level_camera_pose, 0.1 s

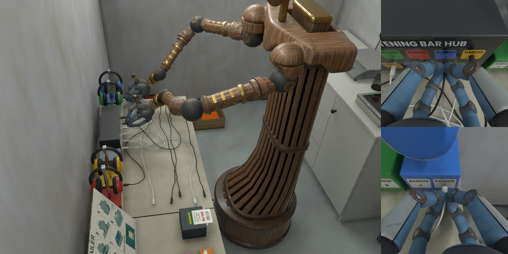R -417 1331 1936, -80 59 -13, 30 57 76, 4, tips 0 -9 178, 9 2 177, 1 14 179, -12 -3 178. L -359 1270 1597, -80 59 -12, -52 -57 64, 5, tips 0 11 179, 11 -1 178, 1 -14 180, -14 2 179. Base. Camera 1381, 0 63 77, 100 -1 0
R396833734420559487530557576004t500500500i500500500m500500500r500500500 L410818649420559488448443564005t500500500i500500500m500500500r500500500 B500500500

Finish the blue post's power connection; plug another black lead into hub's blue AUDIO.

R394832734420559487530557576000t500506497i493498496m499486492r511503494 L409817650420559488449443564000t500496498i496501498m499510495r507498497
